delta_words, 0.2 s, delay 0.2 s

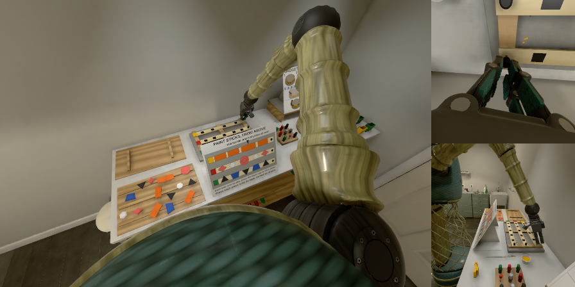R 200 736 886, -4 93 37, -100 0 -10, 12. Base. Head -27 50. Camera 818, 0 76 65, 100 0 0

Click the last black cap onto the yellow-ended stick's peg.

R down 13 close 12 B500500500
